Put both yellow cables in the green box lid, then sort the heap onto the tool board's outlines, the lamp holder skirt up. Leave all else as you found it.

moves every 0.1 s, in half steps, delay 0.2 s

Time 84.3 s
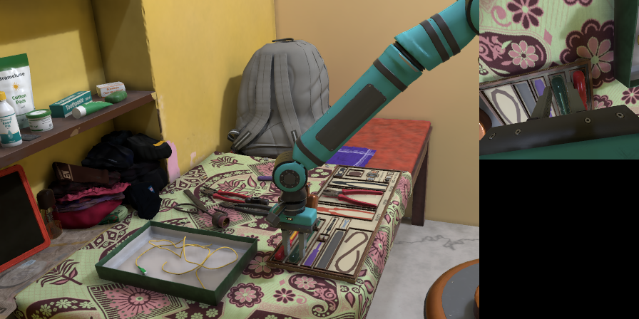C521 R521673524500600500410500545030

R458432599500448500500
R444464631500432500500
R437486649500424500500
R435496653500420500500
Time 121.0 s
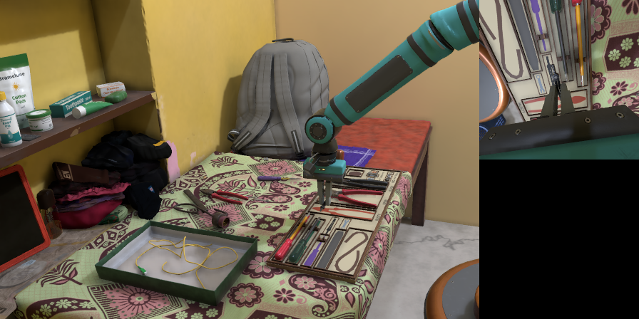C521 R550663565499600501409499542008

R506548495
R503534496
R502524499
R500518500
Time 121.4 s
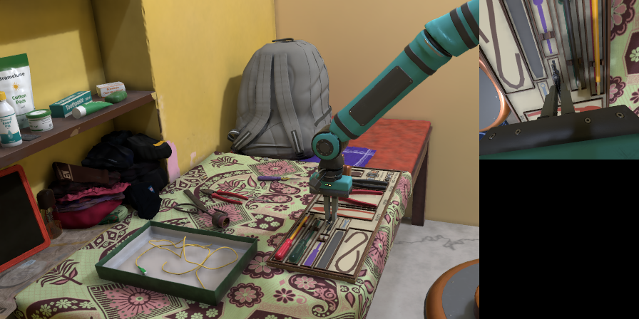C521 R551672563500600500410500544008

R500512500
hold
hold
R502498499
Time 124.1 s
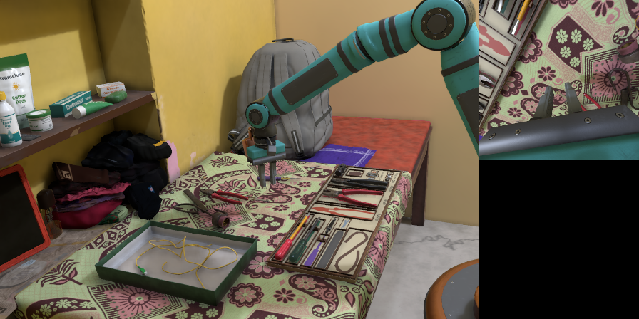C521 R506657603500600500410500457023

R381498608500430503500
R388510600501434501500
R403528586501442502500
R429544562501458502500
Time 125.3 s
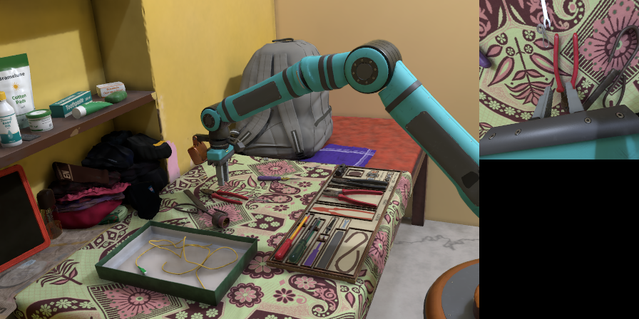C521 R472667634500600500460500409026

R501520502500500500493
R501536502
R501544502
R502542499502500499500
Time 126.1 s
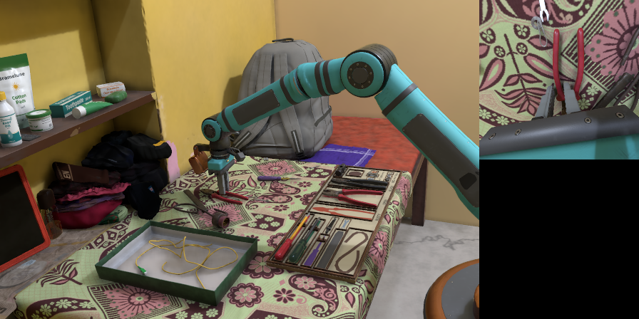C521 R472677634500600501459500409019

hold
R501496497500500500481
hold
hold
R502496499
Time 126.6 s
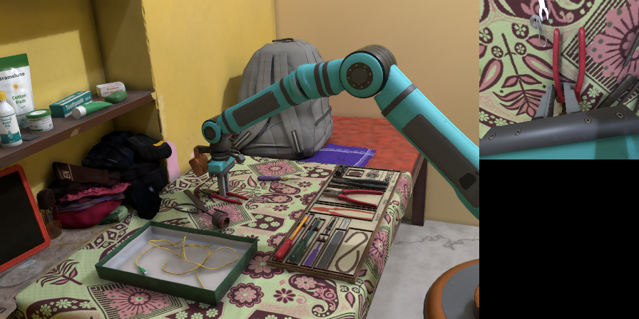C521 R472678634500600501459501409011

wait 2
R502480499
R500464500498500501500
R500440500
R502428499
R502430499
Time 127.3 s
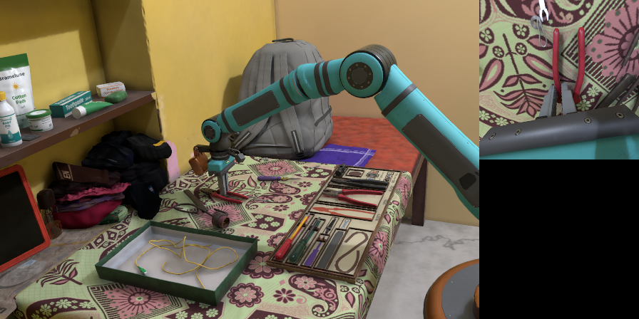C521 R472676634500600500460500409011

R502442499
R502462499
hold
hold
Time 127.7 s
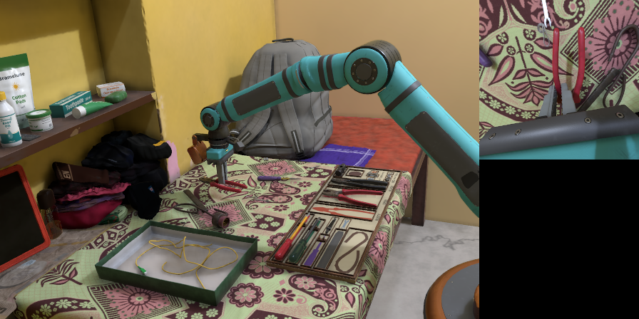C521 R472666634500600500460500409011

hold
hold
R505472498
R514454492
R550450474500498500500
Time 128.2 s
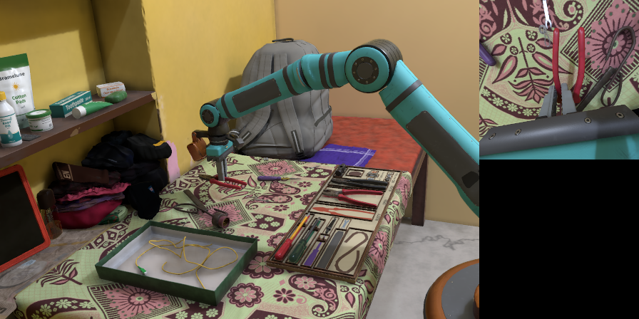C521 R472664634500600500459500409011

R591464453500496500500
R629480435500494500500
R648488423500492500500
R655492419500492500500
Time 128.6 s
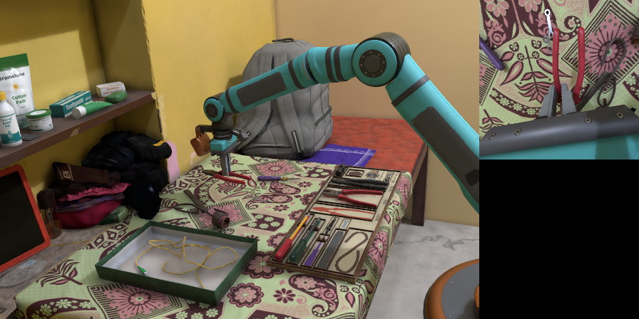C521 R478658631500600500460500408011

R657496419500492500500
R659496418
R658496416499494498500
R659494417499494498500
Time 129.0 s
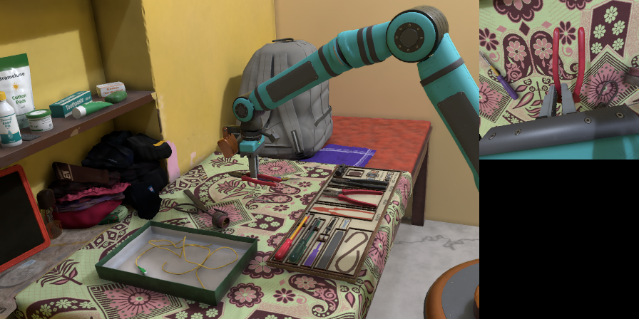C521 R505658617499600500465500406011

R657494417499492498500
R658496419500492500500
R658496419500492500500
R655500420
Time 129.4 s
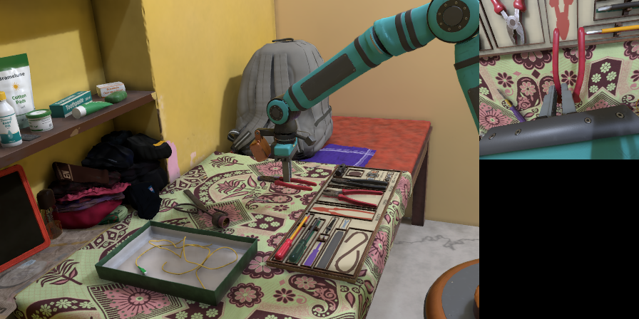C521 R528657605500600500468500405011

R646506425498494501500
R617528439
R583552457499496498500
R545564475499498498500
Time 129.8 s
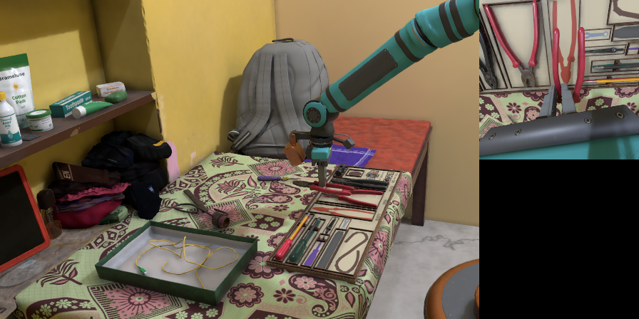C521 R556658591499600500472500404011

R521564488
R509548495
R504534499
R502524499
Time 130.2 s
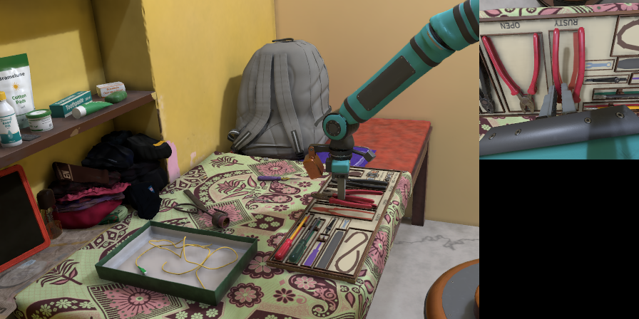C521 R564668587500600500473500404011

R502518499
R502512499
hold
hold
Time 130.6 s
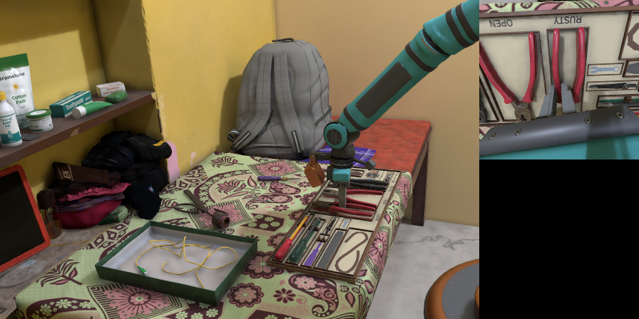C521 R564673587500600500473500404011

hold
R501496498500500500510
R501498498500500500507
hold
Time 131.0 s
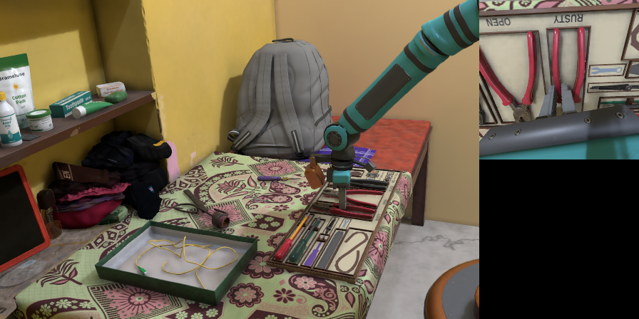C521 R564674587500600500473500404011

R502498499
R502494499
R502476499
R498452501
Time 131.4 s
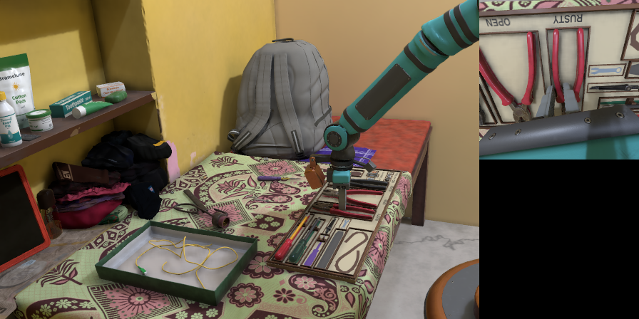C521 R564674587500600500473500404018

R484420509
R462402519500504500500
R424416540500508500500
R390444558500510500503
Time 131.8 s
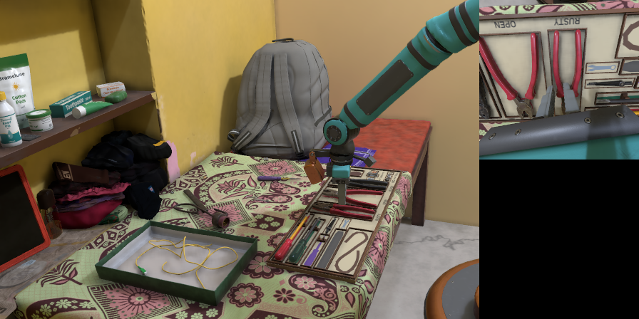C521 R563669587500600500473500404018

R365476571500512500500
R354492575500512500500
R352496576501514502500
R353496575501514502500
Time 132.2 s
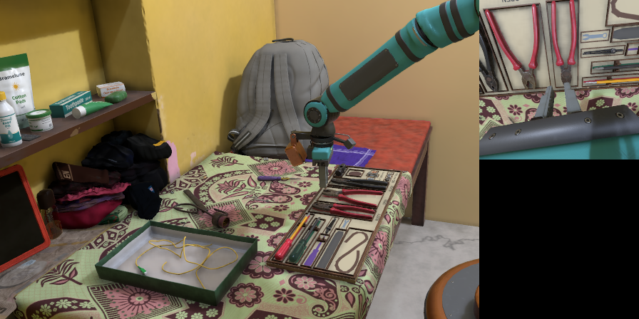C521 R545658597501600500468500405021

R353498576501514502500
R355502573501512502503
R372522567501512502500
R397544554501510502500
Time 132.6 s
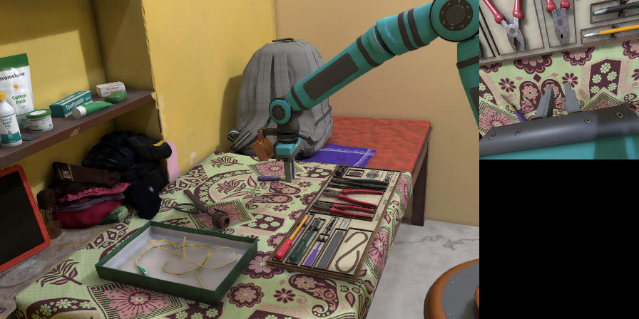C521 R521657609500600500460500408021

R434556535
R466554516
R487536506
hold
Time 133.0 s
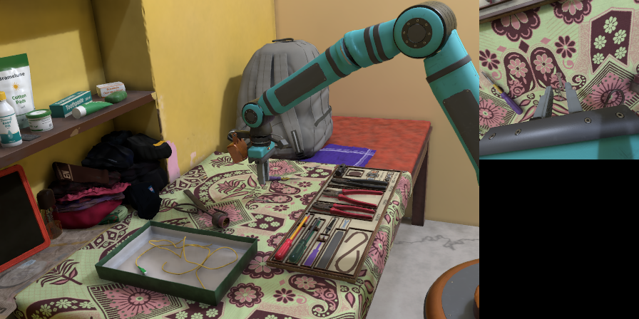C521 R504664618500600500456500410024

hold
R502498499500500500500
hold
hold
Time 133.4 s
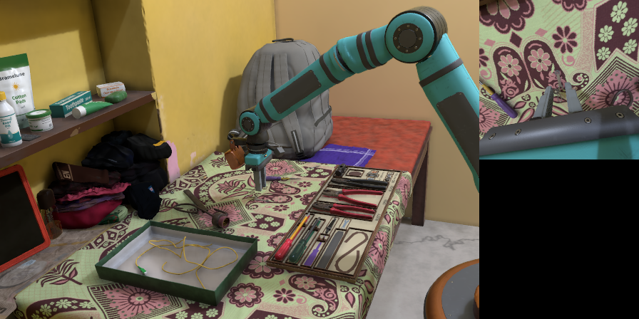C521 R503668618500600500456500410024

R501510497500500500497
R503522496500502500500
R503538496500502500497
R502544499
R502544499500500500497
R502536499
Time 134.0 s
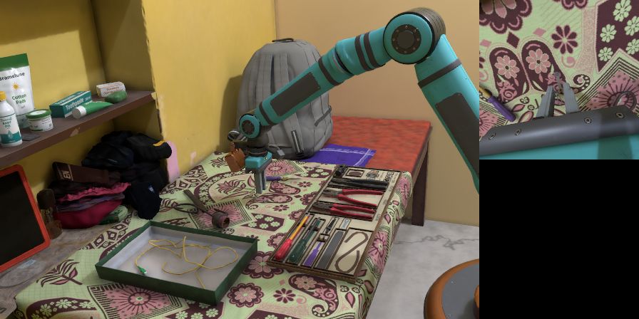C521 R503671618500600500455500411018

R504522498
hold
hold
hold
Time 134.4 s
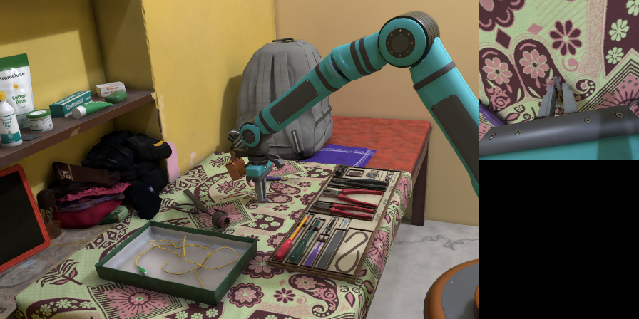C521 R503678618500600500455500411015

R500496500501500502497
hold
R502496499500500500497
hold
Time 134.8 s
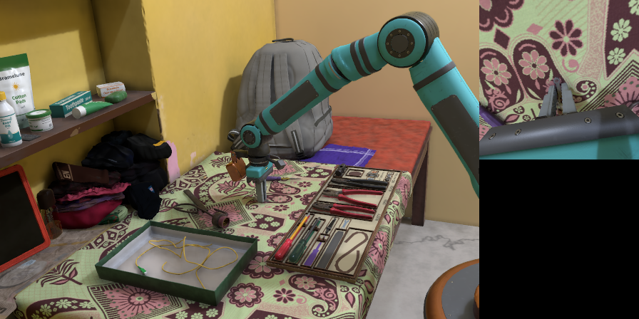C521 R503679618500600500455500411012

R502498499500500500497
hold
R500488500
R500474500
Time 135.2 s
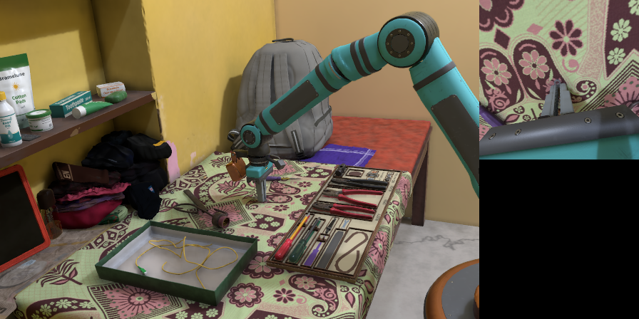C521 R503679618500600500455500411006

R502454499
R501436497500500500507
R501430497
R502438499
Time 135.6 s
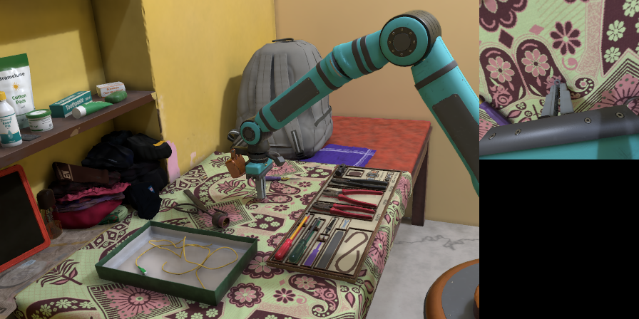C521 R503675618500600500455500411006

R502456499
R502474499
hold
hold
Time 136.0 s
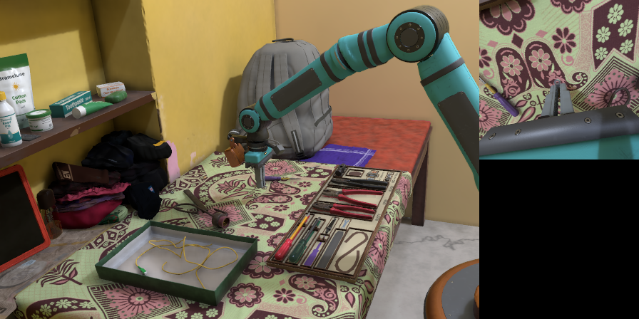C521 R503666618500600500455500411006

R502496499
hold
R502492499
R502476499
R508458494500504500500
R529452472500522500500
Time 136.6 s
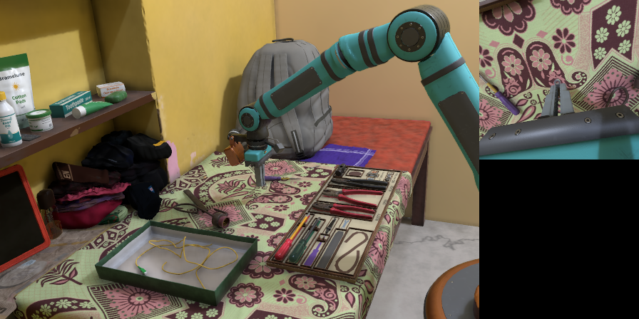C521 R503664618500600500455500411006

R554460448500542500500
R581474422500562500500
R594484410500572500500
R603492404500578500500
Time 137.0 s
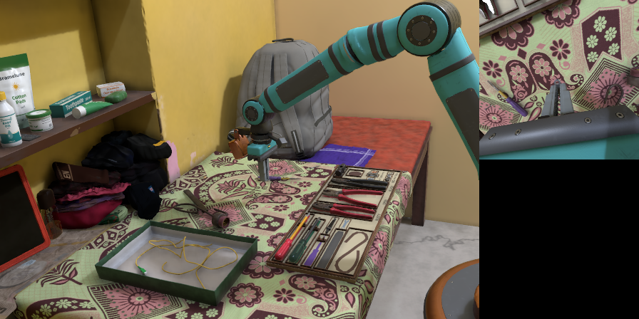C521 R508658613500600500443500418006

R606496402500580500500
R606498401500582500500
R606498400500582500500
R607498399501582498500
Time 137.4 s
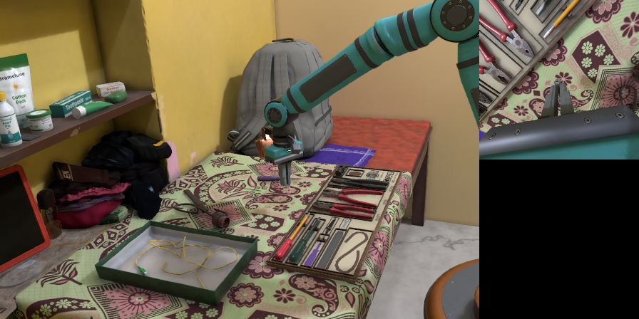C521 R527657596499600500411500455006

R604496399501580498500
R606496399500580498500
R604500401498580500500
R598512406498576500500
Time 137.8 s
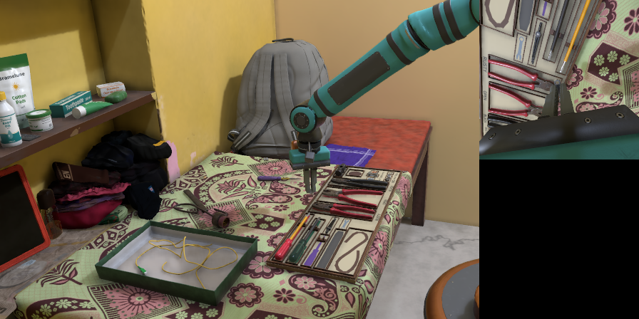C521 R542657581500600501400500494006

R587528417500568500500
R564548438500550498500
R542560461499530498500
R520564481499514498500
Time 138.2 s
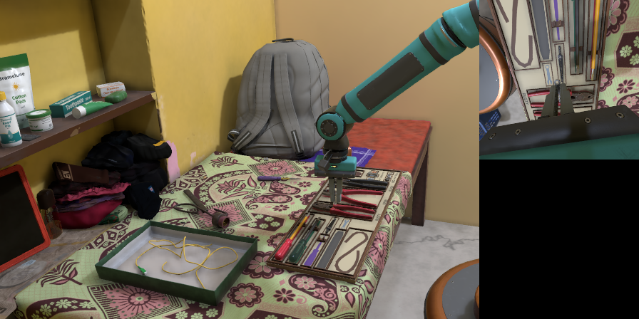C521 R557660567500600501407500536006

R510558493500506500500
R504544498
R502530499
R502522499
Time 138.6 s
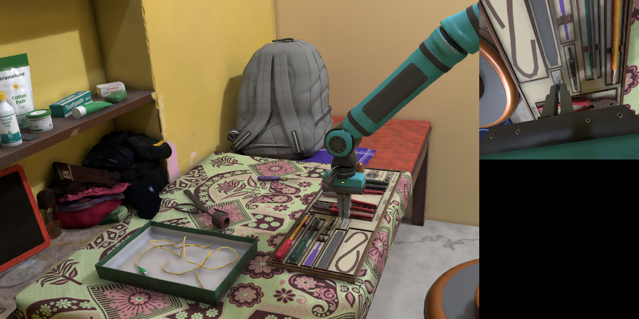C521 R561671563501600500410501545006

R502518499
R502512499
hold
hold
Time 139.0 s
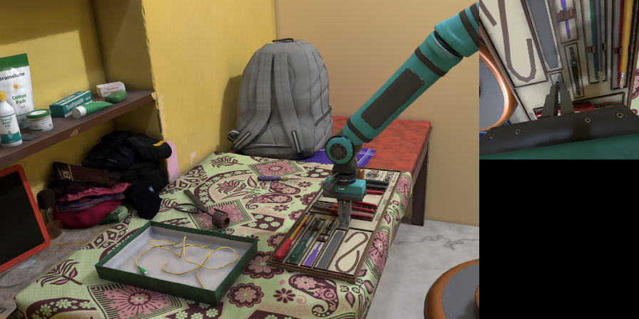C521 R561675563501600500411500545006

hold
R502496499500500500510
R502496499500500500507
hold
hold
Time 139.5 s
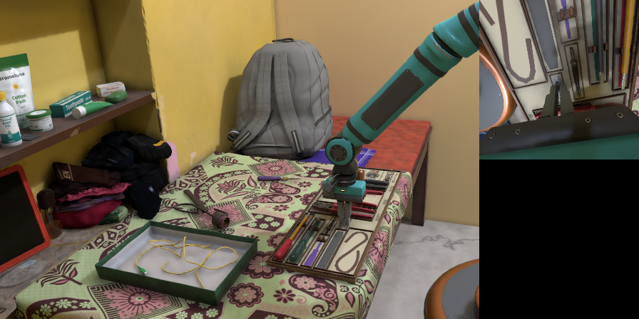C521 R561676563501600500411500545012

R500494500
R500476500
R497452499
R486420503500496500500
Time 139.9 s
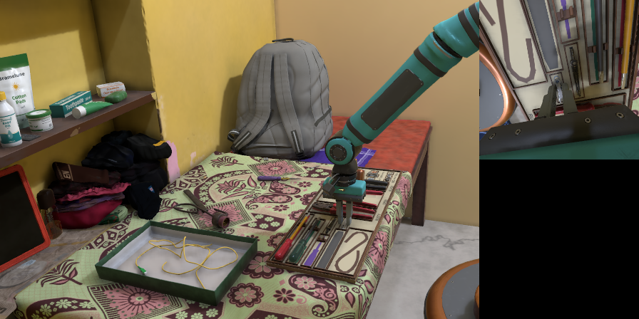C521 R561675563501600500411501545013

R465402511500488500500
R427412527500476500500
R389438542500464500503
R360470550500456500500
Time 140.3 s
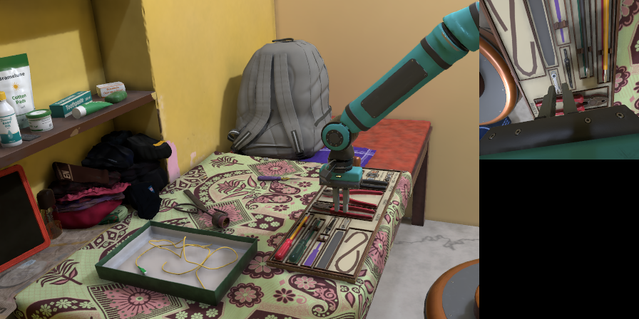C521 R556661565500600500408500540013

R349488554498454501500
R345496555499452502500
R344496556498452502500
R345498555500452502500
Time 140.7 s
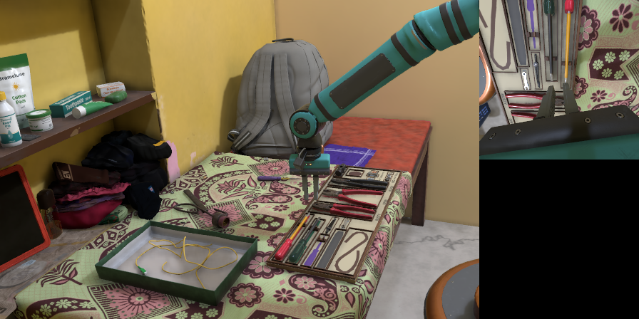C521 R535657572501600500402501519016

R344498555500452502504
R345498557500452502500
R345498556500452502503
R344498556500452502500
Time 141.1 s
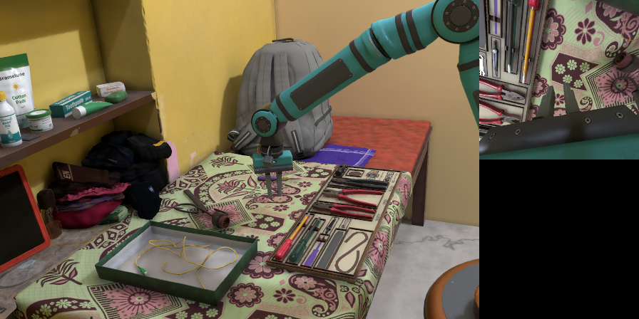C521 R509657582501600500400501491020

R345498556500452502500
R344498556499452502500
R348500556501452503500
R360512550501456503503
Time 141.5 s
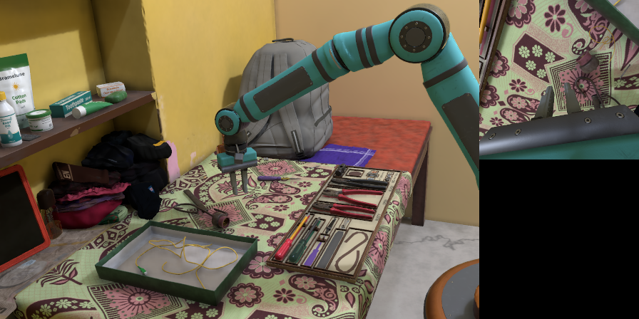C521 R484657591501600499406500465021

R382526544501462503500
R421540528
R458544516502486501500
R487532505
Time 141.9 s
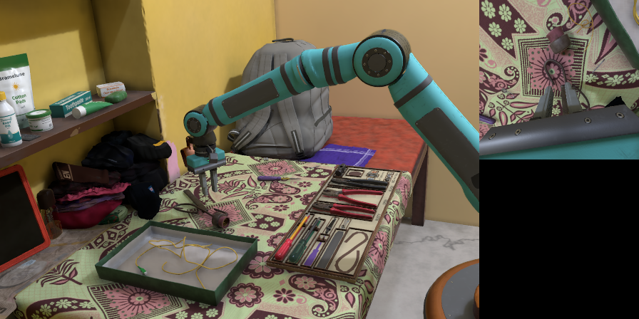C521 R461660599500600499418500443024

hold
R500504500499500502500
hold
hold
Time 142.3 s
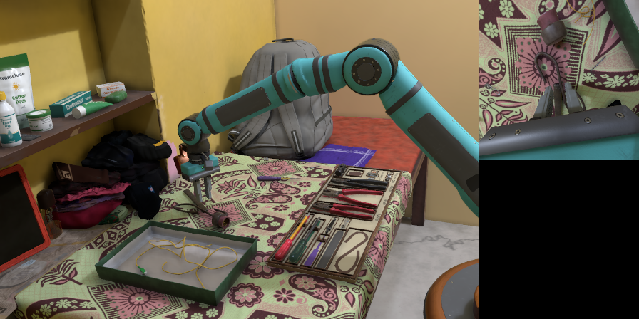C521 R458666600500600500420500440024

hold
R501510498502502501494
R502524497503504500491
R501540496
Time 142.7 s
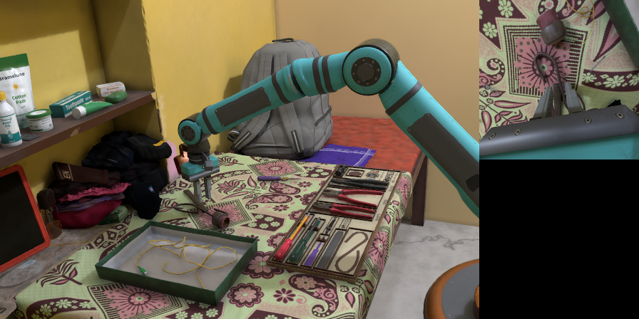C521 R458666600500600499420499440018

R501548496
R501546498500502500500
R501538498
R503522500
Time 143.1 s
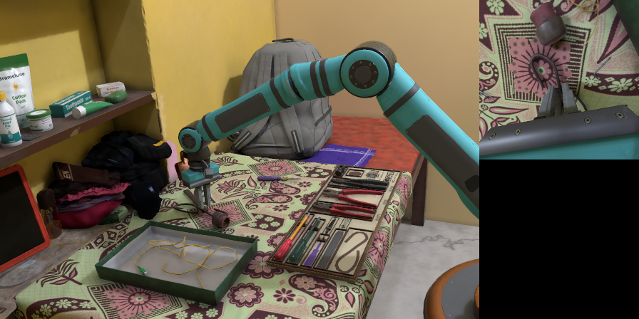C521 R458673600500600500419500441015

R501510498
hold
hold
R501496498500500500485
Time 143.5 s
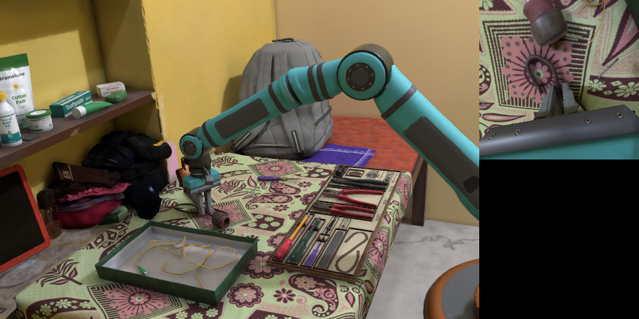C521 R458677600500600500419500442015

hold
hold
hold
hold
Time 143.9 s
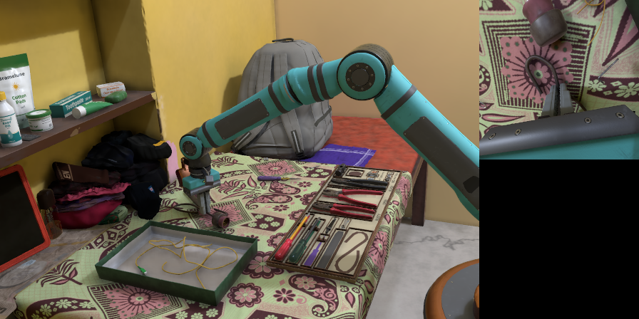C521 R457677600500600500419500442006

hold
R502480501
R502464501499498502500
R502440501
R503428500
R501432498
R501444498
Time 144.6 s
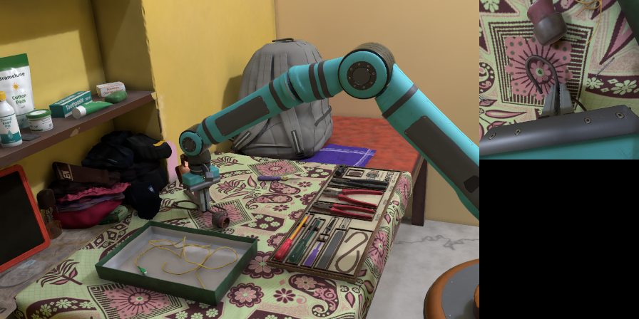C521 R458673600500600500419500441006

R501464498
hold
hold
hold
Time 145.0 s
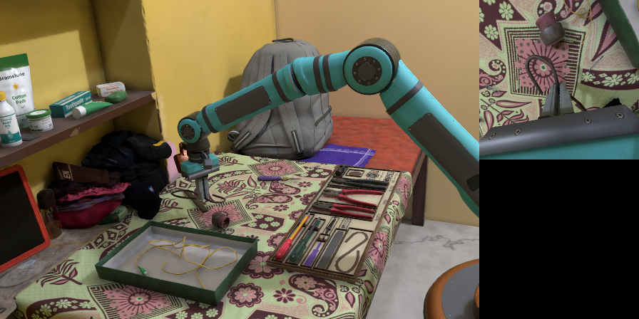C521 R458664600500600499419500441006

hold
R507476498502498501500
R517458490502494501500
R550456469502478501500
R585468446500462500500
